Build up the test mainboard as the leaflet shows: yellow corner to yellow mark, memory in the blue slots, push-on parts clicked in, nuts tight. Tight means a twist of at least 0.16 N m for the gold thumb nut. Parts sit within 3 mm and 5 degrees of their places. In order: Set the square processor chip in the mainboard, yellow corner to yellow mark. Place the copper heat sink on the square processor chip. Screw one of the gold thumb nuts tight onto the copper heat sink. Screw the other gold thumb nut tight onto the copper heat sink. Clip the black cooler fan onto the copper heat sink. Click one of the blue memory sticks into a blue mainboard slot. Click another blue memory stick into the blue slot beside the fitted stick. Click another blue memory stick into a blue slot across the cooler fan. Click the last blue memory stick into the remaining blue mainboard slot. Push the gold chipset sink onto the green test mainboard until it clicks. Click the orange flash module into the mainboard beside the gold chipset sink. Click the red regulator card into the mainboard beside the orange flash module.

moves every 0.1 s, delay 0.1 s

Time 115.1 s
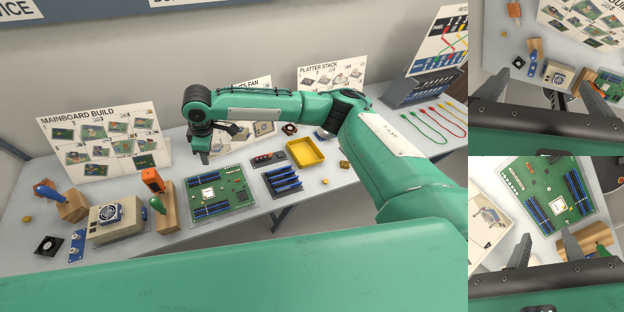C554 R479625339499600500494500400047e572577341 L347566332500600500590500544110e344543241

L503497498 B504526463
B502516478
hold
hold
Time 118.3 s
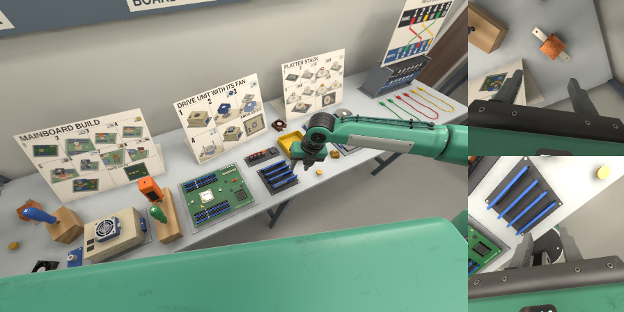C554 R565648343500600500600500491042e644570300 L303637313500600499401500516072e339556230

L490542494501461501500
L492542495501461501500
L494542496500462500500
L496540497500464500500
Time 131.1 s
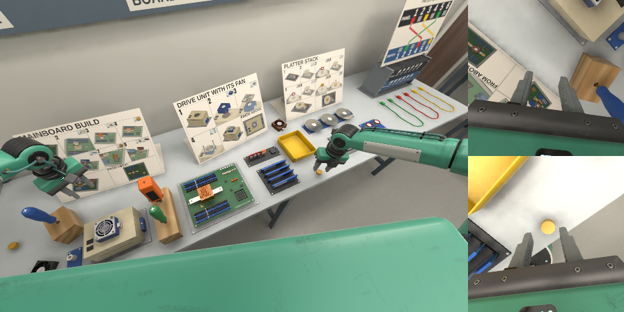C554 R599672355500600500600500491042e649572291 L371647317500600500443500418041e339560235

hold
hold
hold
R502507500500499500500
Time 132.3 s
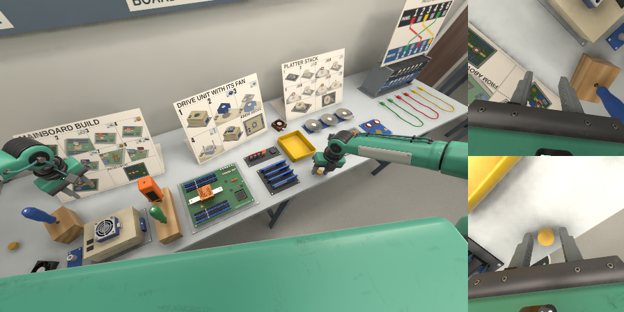C554 R600680356500600500600500493042e647575294 L371647316500600500443500418041e339560235

R500499499500500500464
hold
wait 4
R498490499500499500500
R492480497500497500500
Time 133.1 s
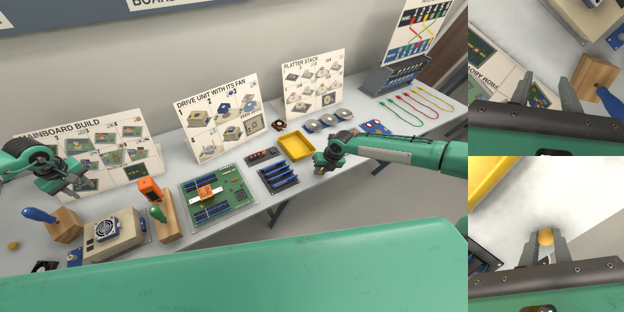C554 R600680356500600500600500493023e646575294 L371647316500600500443500418041e339560235

R476476492500494500500
R460477488500491500500
R448479485500489500500 L500500499
R443483484500489500500
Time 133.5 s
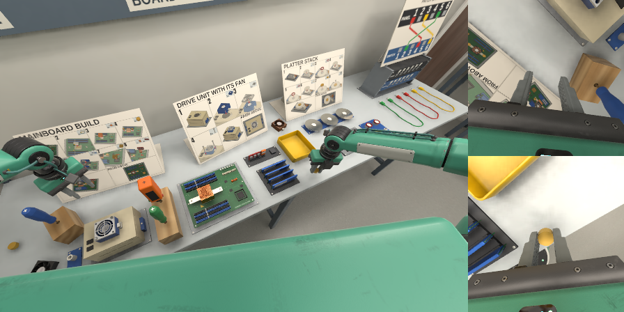C554 R587670352500600500600500504023e645574296 L371647317500600500443500418041e339560235

R442486483500489500500e481504526
R442488483500488500500
R442489483500488500500
R441491482499488500500
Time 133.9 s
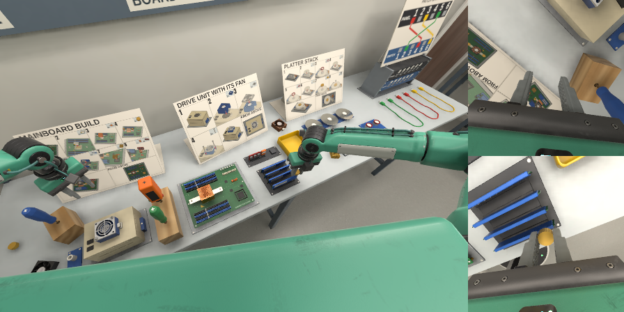C554 R565665346500600500598500519023e639575304 L371648317500600500443500418041e339560235

R442491483500488500500
R442492483500489501500
R442492483500489501500
R441492483500488500500e453508532
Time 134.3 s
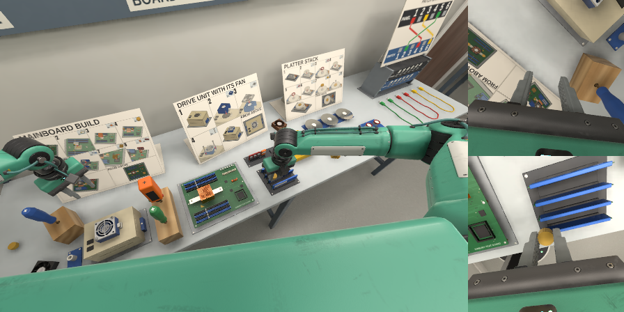C554 R536661338500600500593500538023e620582320 L371648316500600500443500418041e339560235

R441493483500488500500e449507530
R442494483500489501500e447507526
R442495482500489501500e445509522
R442496482500488500500
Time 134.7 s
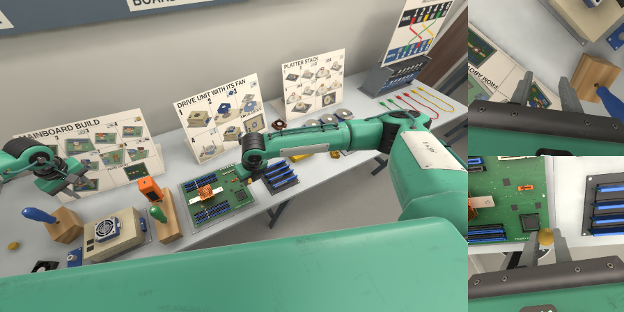C554 R513659332500600500586500552023e603584329 L371648316500600500443500418041e340560235

R442497482500488500500
R442498483500489501500
R442501483500489501500
R443504483500488500500
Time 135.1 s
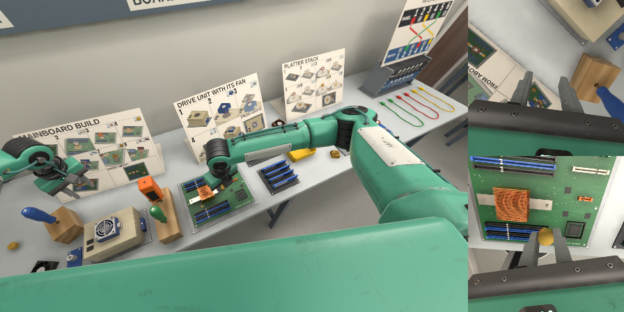C554 R488658325500600499575500566023e578587336 L371647316500600500443500418041e340560235

R446510484500488500500
R451515486501490501500
R467518490501492501500
R484518494500494501500
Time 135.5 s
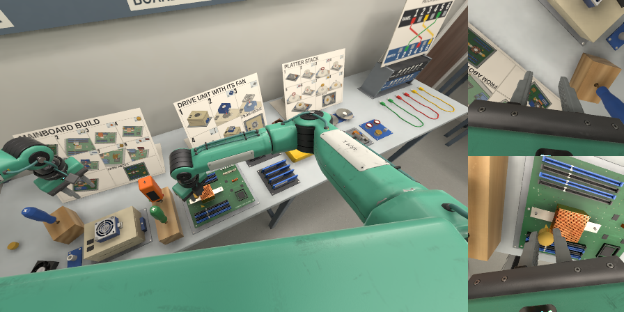C554 R464662318501600499563500578023e553591335 L372648316500600500443500418041e340560235

R496511498
R501503499
hold
hold
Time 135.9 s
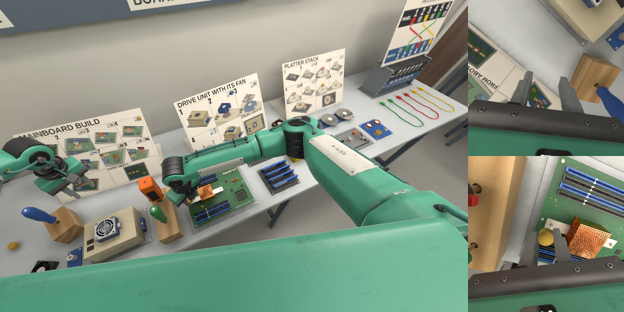C554 R459668317500600499559501581023e548594333 L372647316500600500443500418041e340560235

hold
R501499500
hold
R502499501
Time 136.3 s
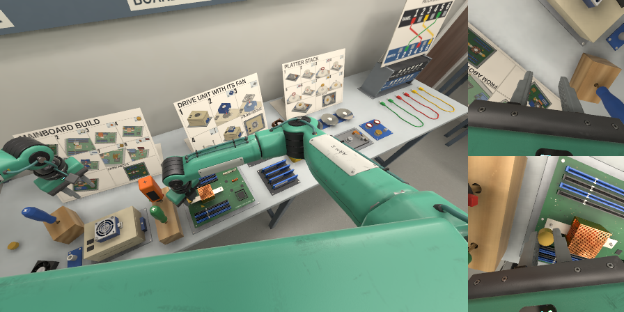C554 R459668317500600499559500581023e548594333 L372647316500600500443500418041e340560235

hold
hold
hold
R502501502501497500500
R503504506501495500500
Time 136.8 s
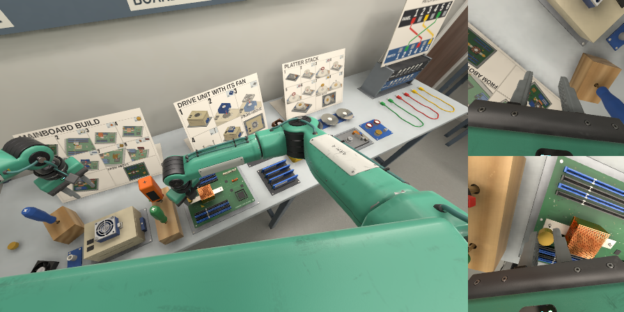C554 R459668317500600499559500581023e548594333 L372647316500600500443500418041e340560235

R502506505500496500500
R501508501
R501508499
R501507499
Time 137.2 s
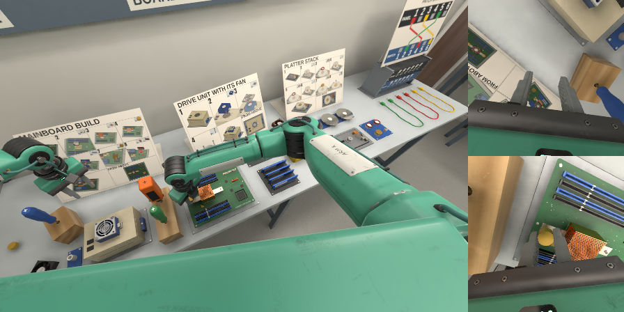C554 R460671319501600499554500584023e548595333 L372647316500600500443500418041e340560235

R501504499
R501501499
hold
hold
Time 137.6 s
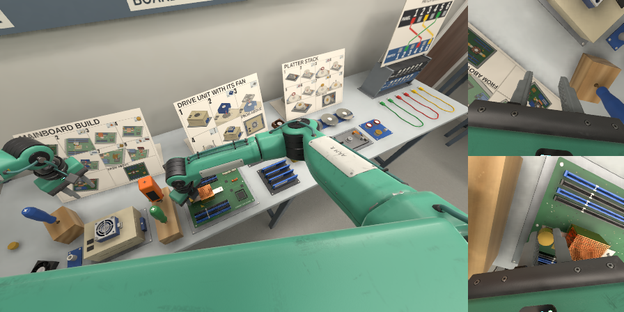C554 R460672320501600499554500584023e548596333 L371647316500600500443500418041e340560235

R501501499500523500500
R501501499500545500500
R501501499501554501500
R501501499501555501500e503517491
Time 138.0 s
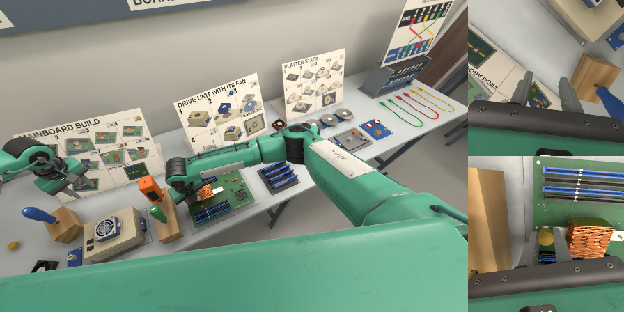C554 R460672319501600499584500554023e549599331 L372648316500600500443500418041e340560235

R501500499500555500500
R501500499500555500500
R501500500500555500500
R501500500500555501500
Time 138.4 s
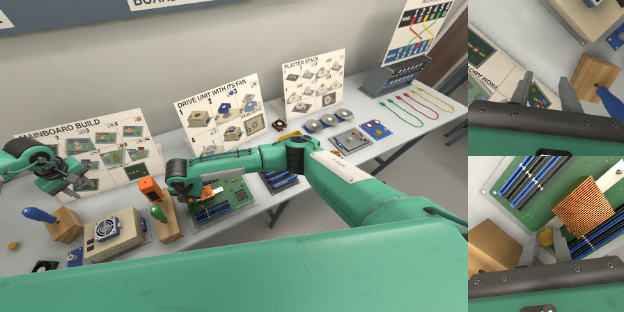C554 R460673319501600500597499476023e551606327 L372648316500600500443500418041e340560235

R501500500500555501500
R501500500500555501500
R501499499500555501500
R502499499500555501500e499519484
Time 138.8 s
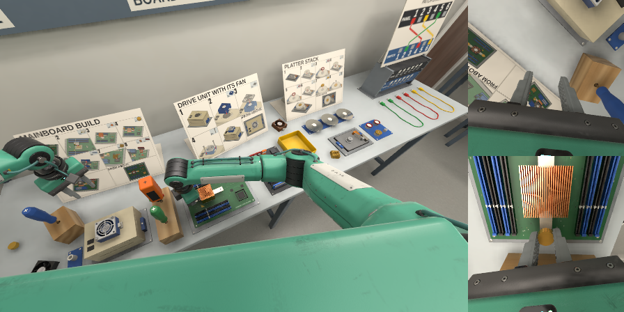C554 R460673319501600500549499413023e552616321 L372648316500600500443500418041e340560235

R502499499500555501500
R502499499500555501500
R501499499500555501500
R501499499500554501500
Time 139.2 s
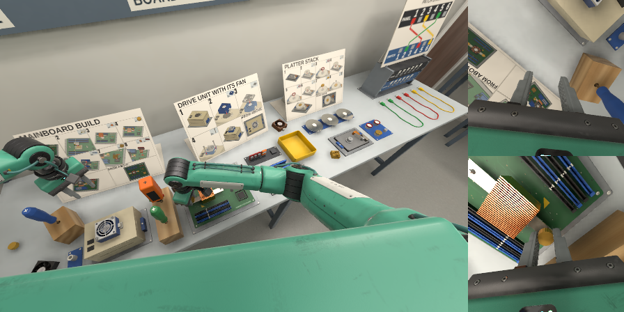C554 R460673320501600500461500408023e551627311 L372648316500600500443500418041e340560235

R501498499500554501500
R501498499500555501500e492518477
R501498499500555501500
R501498498500551501500
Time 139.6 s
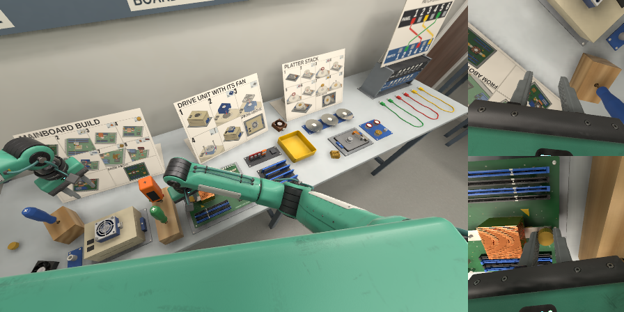C554 R460673320501600500410501456023e550633303 L372648316500600500443500418041e340560235

R501498498500532501500
R500498498499512500500
hold
R500498498500500501500
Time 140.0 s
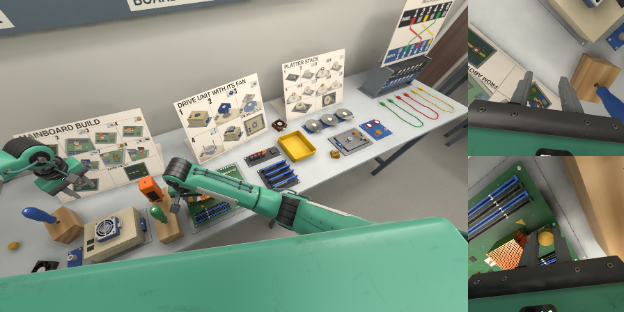C554 R460673320501600500400501493023e547638296 L372648316500600500443500418041e340560235

hold
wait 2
R500498499500496501511
R500498499500476501500
R501499499500455500500
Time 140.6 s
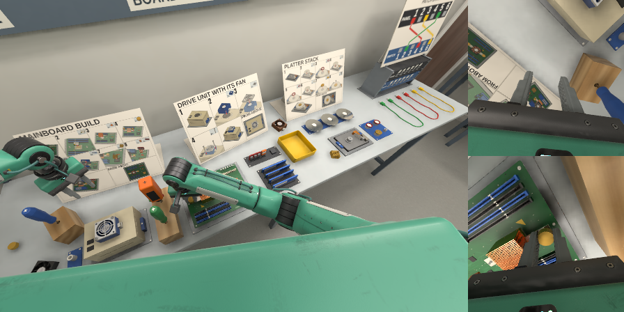C554 R460673320501600500400501491031e547638296 L372648316500600500443500418041e340560235

R502499499500446500500e508479530
R501499499500445500500
R501499500500445500500
R501499499500444500500
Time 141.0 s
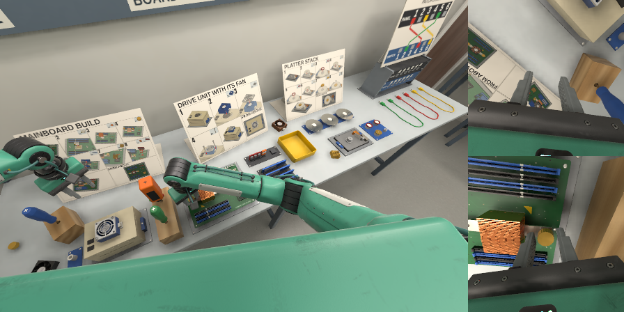C554 R460673320500600500432500427034e551630307 L372648317500600500443500418041e340560235

R502499499500444500500
R502500498500445500500
R501500499500445500500
R501499499500444500500
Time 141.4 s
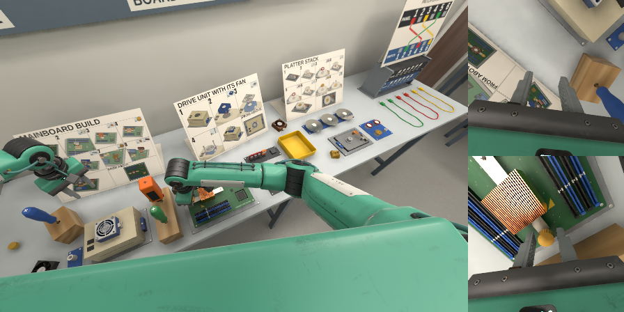C554 R460673320500600500509500400034e552621317 L372648316500600500443500418041e340560235

R501499499500444499500
R501499499500445499500
R501499499500445500500
R502499499500444500500
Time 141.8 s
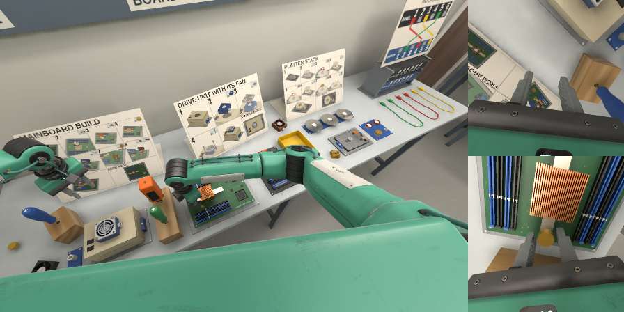C554 R460673320501600500585499448034e551610325 L372648316500600500443500418041e340560235

R502499499500444500500
R501499499499444500500
R501499499499445500500
R501499499500445500500
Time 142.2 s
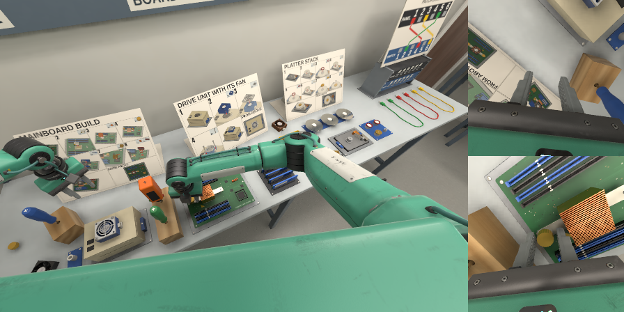C554 R460673319501600499598500519034e550603329 L372648316500600500443500418041e340560235

R501499499500444500500
R501499499500448500500
R501499499500468500500
R502499499500488500500
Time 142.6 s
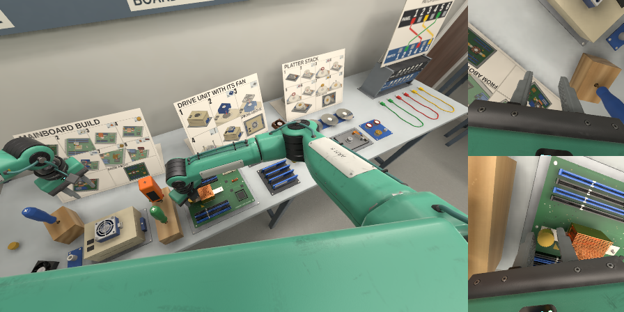C554 R460673319501600500554500584034e548596333 L372648316500600500443500418041e340560235

hold
hold
R501499499500524501467
R500499499500547501500e503513495
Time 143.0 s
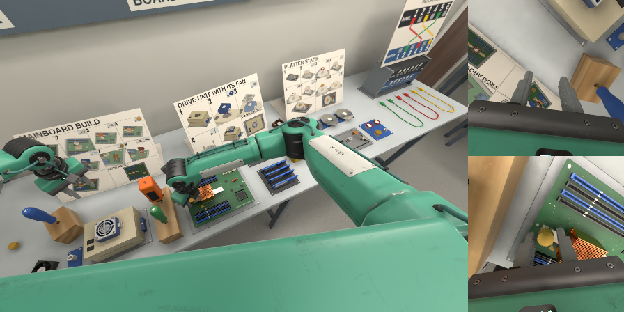C554 R460673319501600500545500589034e548595333 L372648316500600500443500418041e340560235

R501499499500555500500
R501499500500556500500
R501499500500556500500
R501499500500556500500
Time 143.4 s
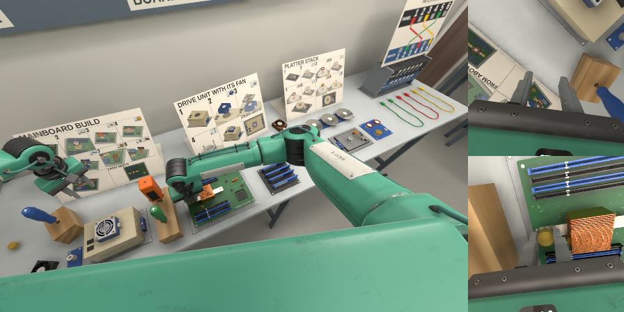C554 R460673319500600499594500534023e550601330 L372647316500600500443500418041e340560235

R501499500500556500500
R501499500500556500500
R501498500500556500500
R502498500500556500500
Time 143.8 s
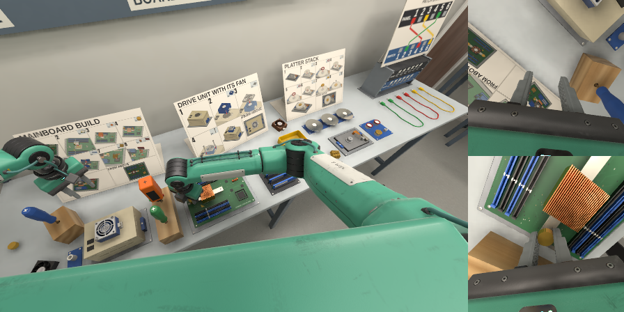C554 R460673319500600499588499453023e552610325 L372647316500600500443500418041e340560235

R502498500500555500500
R502498500500555500500e499517485
R502498500500556500500
R502497500500556500500
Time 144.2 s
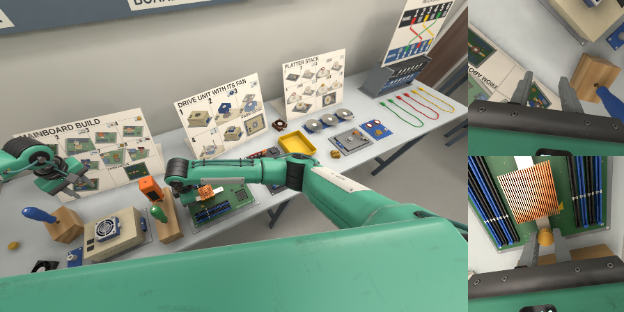C554 R460673319500600499525499403023e552619318 L372648316500600500443500418041e340560235

R502497499500556500500
R502497499500556500500
R502497499500556501500
R501497499500556501500e492518477
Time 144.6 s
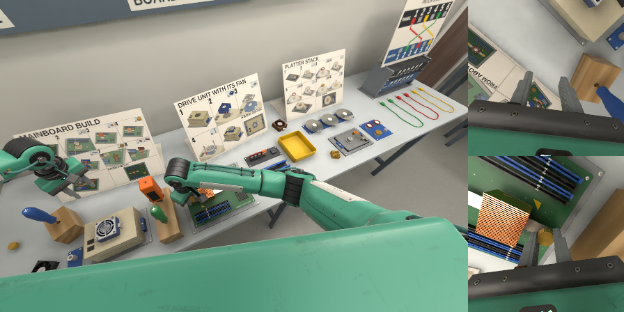C554 R460674320501600499444500417023e551628309 L372648316500600500443500418041e340560235

R501496499500555500500
R501496499500551500500
R501496498500533500500
hold
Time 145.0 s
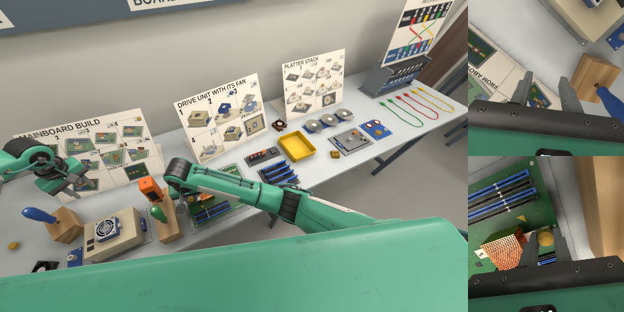C554 R460674320501600500401501490023e548637297 L372648316500600500443500418041e340560235

hold
hold
R500497499
R500498499500496500510
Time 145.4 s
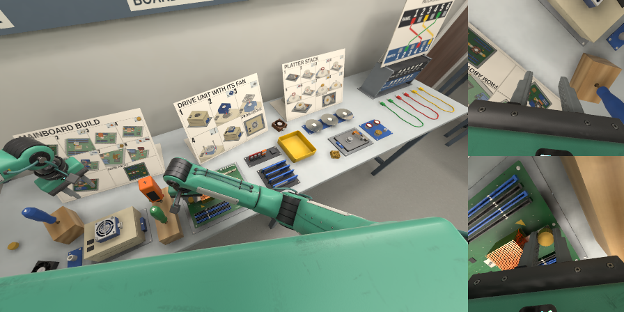C554 R460674320501600500400501494023e547637296 L372648316500600500443500418041e340560235

R500498498500479500500
R501499498500460500500
R501500500500451500500
R501500500500449500500e506480527
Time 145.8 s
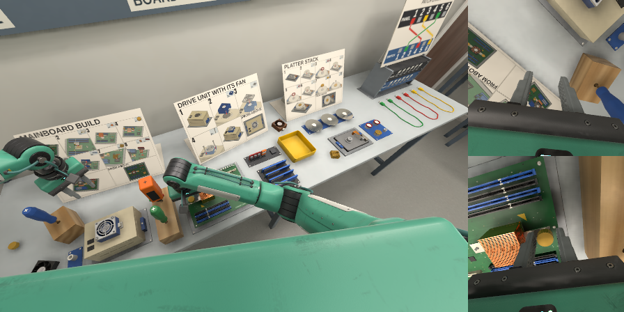C554 R460674320500600500415500447033e549633304 L372648317500600500443500418041e340560235

R502500499500449500500
R502499498500449500500
R501499499500450500500
R501499499500450500500
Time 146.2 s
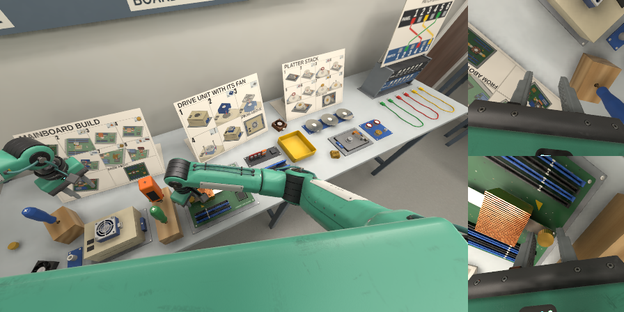C554 R460674320500600500466500406033e551626311 L372648316500600500443500418041e340560235

R501499499500449500500
R501499499500449500500
R501499499500449500500
R502499499500449500500
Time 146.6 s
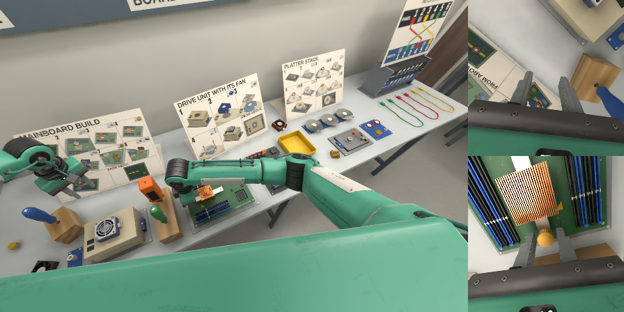C554 R460674319500600500541500409033e552618319 L372648316500600500443500418041e340560235

R502499500500450500500
R502499500500450500500
R501499499500449500500
R501499498500449500500
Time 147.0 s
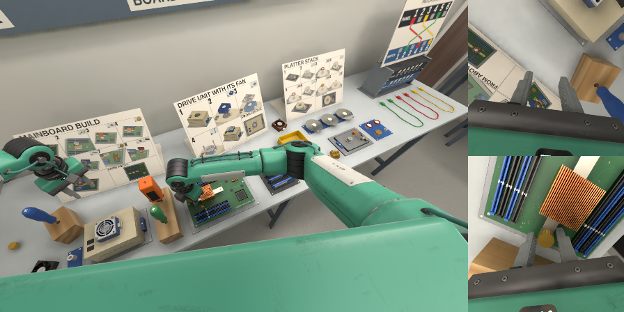C554 R460674320500600499592500461033e552610325 L372648316500600500443500418041e340560235

R501499499500449500500
R501499499500450500500
R501499499500450500500
R501499499500449500500
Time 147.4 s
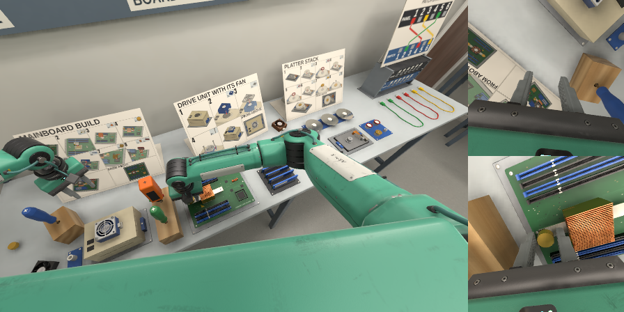C554 R460674319501600499590500544033e550600330 L372648316500600500443500418041e340560235

R501499500500449500500
R501499499500453500500e494482507
R502499499500471500500
R501499499500489500500
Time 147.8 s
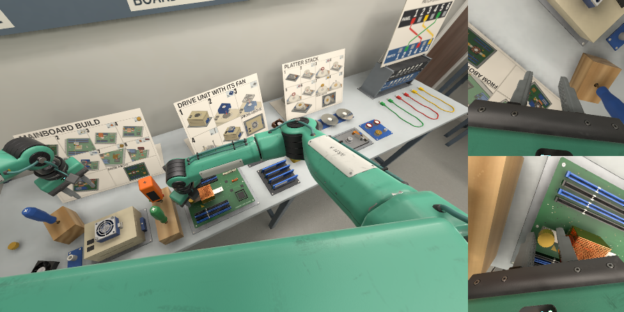C554 R460674319501600500548500588033e548595333 L372648316500600500443500418041e340560235

hold
hold
R501499500500522501467
R501499500500543501500
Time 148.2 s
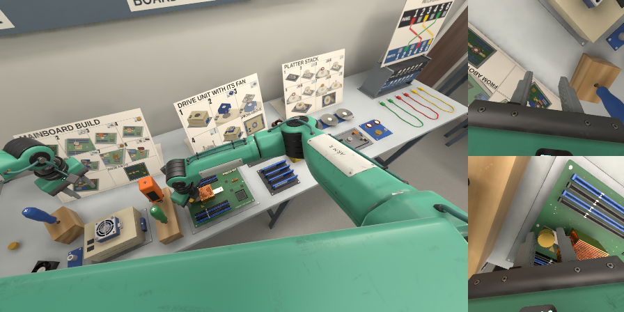C554 R460674319501600500548500588033e547594333 L372648316500600500443500418041e340560235

R502499499500550500500
R502499499500551500500
R501499499500551500500
R501499499500551500500
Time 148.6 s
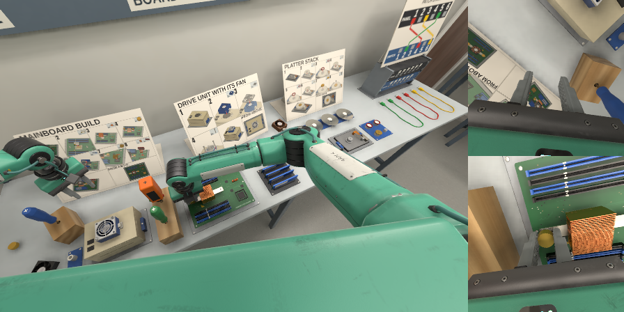C554 R460674320500600499597500523023e550603329 L372648316500600500443500418041e340560235

R501499499500551500500
R501499499500551500500e501515491
R501498499500551500500
R501498499500550500500
